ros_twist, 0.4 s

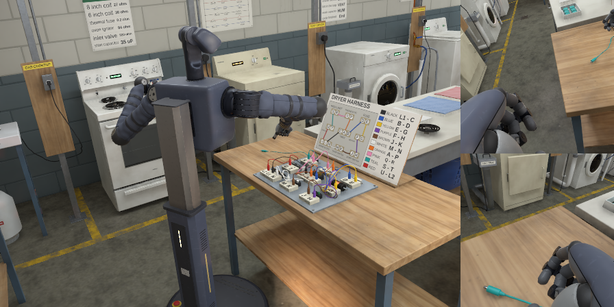R 614 -33 98, -8 49 -87, 99 15 0, 13, tips 17 27 107, 17 67 108, 7 43 74, -10 40 66, -21 40 59. L 320 432 273, -6 -34 -94, -99 17 0, 14, tips 17 -26 106, 17 -68 107, 6 -43 74, -10 -40 66, -21 -39 59. Base. Camera -1168 -1051 865, 74 55 -38, 57 -82 -8

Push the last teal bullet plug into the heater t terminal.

right_twist: {linear: {x: 0.041, y: 0.093, z: -0.141}, angular: {x: 0.05, y: 0.02, z: -0.02}}
right_gripper: {position: 0.013}
right_thumb: {thumb_x: 0.000, thumb_y: 0.000, thumb_z: 0.000}
right_index: {index_x: 0.000, index_y: 0.000, index_z: 0.000}
right_middle: {middle_x: 0.000, middle_y: 0.000, middle_z: 0.000}
right_ring: {ring_x: 0.000, ring_y: 0.000, ring_z: 0.000}
right_little: {little_x: 0.000, little_y: 0.000, little_z: 0.000}
left_twist: {linear: {x: 0.000, y: 0.000, z: 0.000}, angular: {x: 0.00, y: 0.00, z: 0.00}}
left_gripper: {position: 0.014}
left_thumb: {thumb_x: 0.000, thumb_y: 0.000, thumb_z: 0.000}
left_index: {index_x: 0.000, index_y: 0.000, index_z: 0.000}
left_middle: {middle_x: 0.000, middle_y: 0.000, middle_z: 0.000}
left_ring: {ring_x: 0.000, ring_y: 0.000, ring_z: 0.000}
left_little: {little_x: 0.000, little_y: 0.000, little_z: 0.000}
cmd_vel: {linear: {x: 0.000, y: 0.000}, angular: {z: 0.000}}
